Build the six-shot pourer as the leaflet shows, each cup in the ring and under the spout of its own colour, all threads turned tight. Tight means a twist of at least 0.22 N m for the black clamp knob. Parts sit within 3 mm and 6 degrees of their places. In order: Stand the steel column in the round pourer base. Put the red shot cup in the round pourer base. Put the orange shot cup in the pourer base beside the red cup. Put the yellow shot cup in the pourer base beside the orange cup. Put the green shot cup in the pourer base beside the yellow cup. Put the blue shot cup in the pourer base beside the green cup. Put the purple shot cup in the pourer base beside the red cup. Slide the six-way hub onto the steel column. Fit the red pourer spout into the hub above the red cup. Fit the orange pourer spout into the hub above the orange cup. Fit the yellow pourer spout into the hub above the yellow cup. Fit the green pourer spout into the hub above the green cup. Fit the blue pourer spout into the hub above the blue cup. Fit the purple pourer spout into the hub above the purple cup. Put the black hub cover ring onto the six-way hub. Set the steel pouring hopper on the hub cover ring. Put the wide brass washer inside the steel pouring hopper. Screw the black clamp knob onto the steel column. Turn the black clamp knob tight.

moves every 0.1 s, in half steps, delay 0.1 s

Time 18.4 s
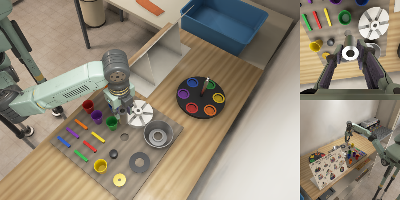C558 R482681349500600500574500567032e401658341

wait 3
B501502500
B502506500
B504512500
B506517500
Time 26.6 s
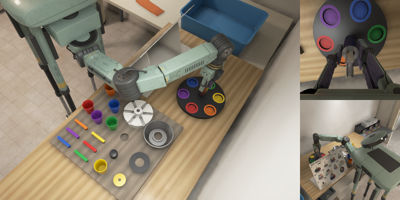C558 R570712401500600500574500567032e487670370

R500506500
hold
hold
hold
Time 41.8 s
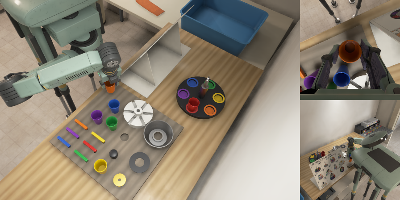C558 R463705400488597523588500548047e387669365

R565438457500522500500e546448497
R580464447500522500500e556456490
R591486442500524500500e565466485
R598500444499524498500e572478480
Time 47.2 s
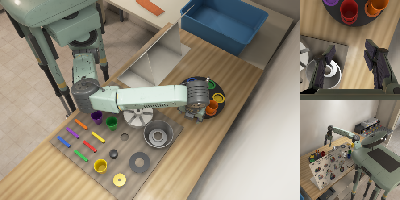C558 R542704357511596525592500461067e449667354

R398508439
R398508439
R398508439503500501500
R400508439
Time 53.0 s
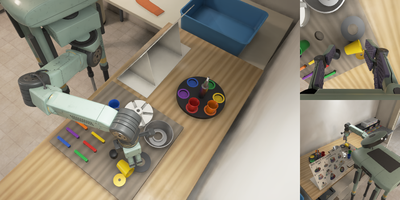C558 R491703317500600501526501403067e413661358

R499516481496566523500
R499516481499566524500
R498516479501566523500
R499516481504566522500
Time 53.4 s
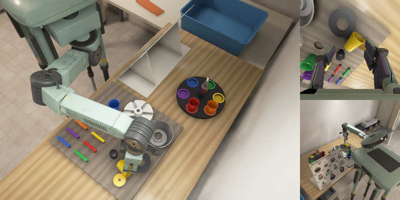C558 R491706312484599504479501402067e424659357

R499516481506566521500
R501518480507560519500
R501518480509550516500e555518493
R501520480506536510500
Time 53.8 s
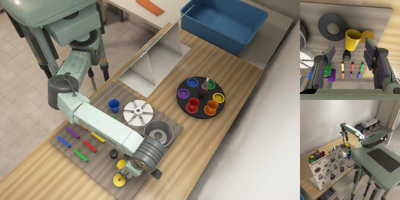C558 R490710308475595519439500421067e437662354

R501516482502522506500
R500510489501508504500
R499504496
R500502500500500500500
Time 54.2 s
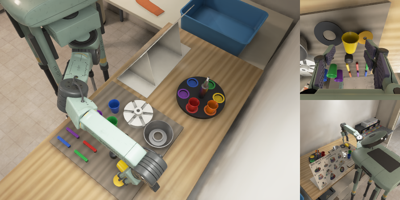C558 R491712306474594524432500427067e442665354

hold
hold
R496512501
R493524505
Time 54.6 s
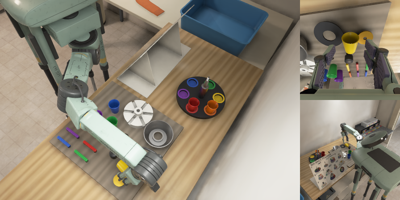C558 R490714306475594524431500427067e441665353

R490538508500498500500
R489542511
R490536508
R493524505500500500473
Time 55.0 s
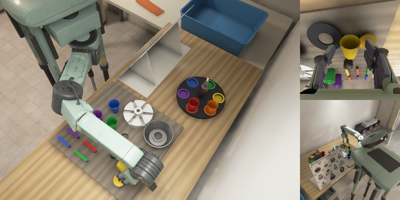C558 R488721308474594523432500427067e436667352

R496514501
R498506501
hold
hold
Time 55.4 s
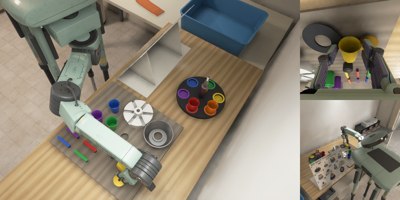C558 R488723308474594523432499427048e435667352

hold
hold
hold
R500488500500500500490
R500474500499498498500
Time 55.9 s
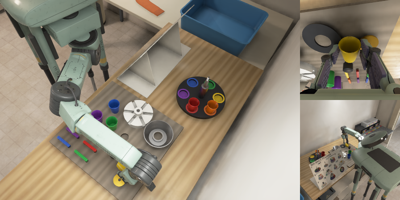C558 R488722308474594523432500427047e435667352

R501466502492492490500
R497466503484484483500
R494468502482480477500
R493472503484478476500e429482517
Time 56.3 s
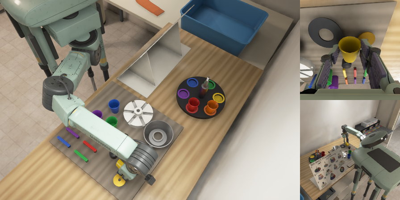C558 R487715309483598512440499420047e426661355

R493474503485478474500e425500513
R490474502485478474500e419516509
R486474503485480474500e421528506
R482476503484478472500
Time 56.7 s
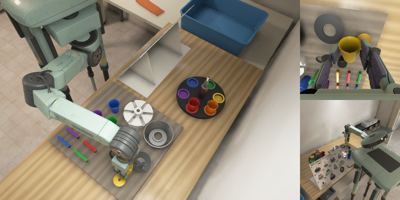C558 R485710309500600499453499412047e410663357

R477480503488478470500
R475482501491478471500
R473486502491478471500
R471490503491478471500
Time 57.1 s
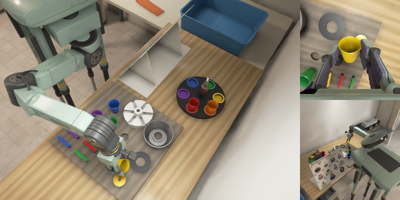C558 R480706310522597492468499405047e393669362

R470494501493478471500
R468496502494478470500
R468500502494478470500e439554526
R468502502494478470500e444558527
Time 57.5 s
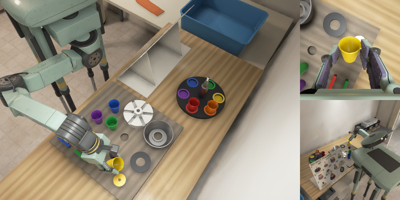C558 R473705310546588492485499401047e380680367

R466504501496478469500e451566524
R468506500498478468500
R470508499500478468500
R472510500501478470500
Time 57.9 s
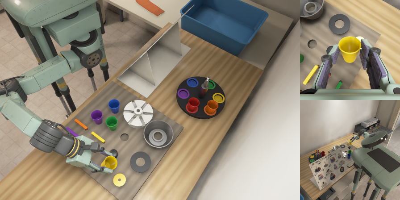C558 R466706310566575500501499400047e371695371

R472514500501478470500
R473518498503478469500
R476522499505478470500
R480524499506478472500
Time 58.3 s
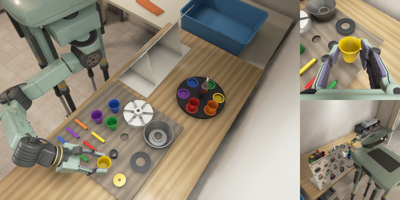C558 R461710310580559513516499401047e370711373

R487528499506478472500
R490530497506478472500
R495530498505486481500
R496526500504492490500
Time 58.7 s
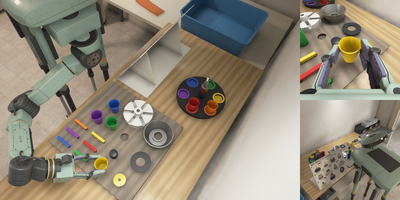C558 R459715310586545524528499404047e374722372

R498516501
hold
hold
hold
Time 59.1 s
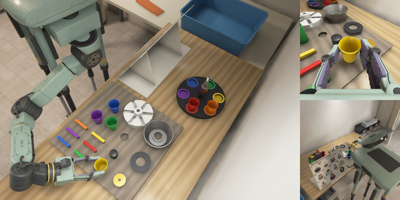C558 R459717310586543526529499404047e374724372

R500504500
R500508500
R500512500
R500512500
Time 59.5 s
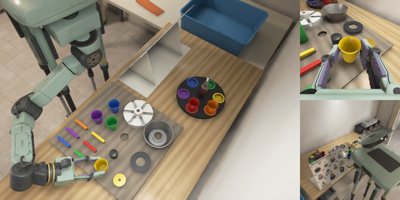C558 R459719310586543526529499404047e374725372

R500510500
R497508499500500500519
R500508500
R502506499
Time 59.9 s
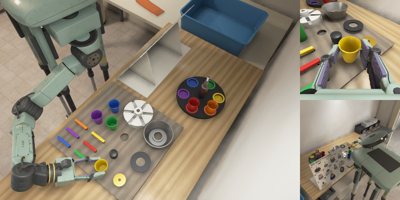C558 R458720310586543526529499404053e374726372

hold
R500500500
hold
hold
hold
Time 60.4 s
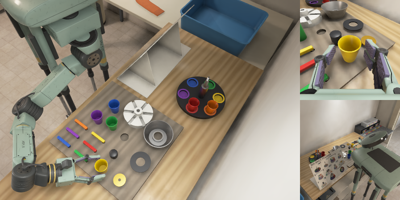C558 R459721310586543526529499404066e374726372

hold
R500496500497500508500
R501492502494500517500
R503486501491500527500
R503484501491500532500
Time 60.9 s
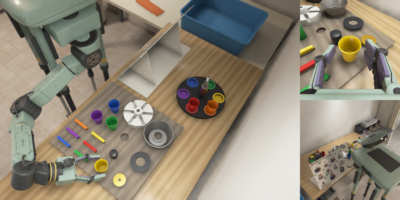C558 R459719310581553524529499404066e374720371

R503482501490500534500
R501482502488498535500
R500484500488498535500
R502484499488500535500
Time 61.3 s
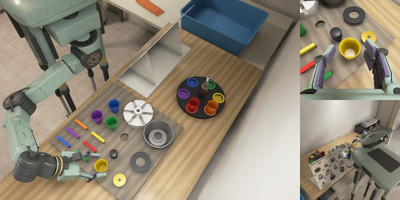C558 R459716310565573520530499405066e375706368

R502480499489500537500
R500480500489500537500
R501482502490498534500
R503482501490498534500
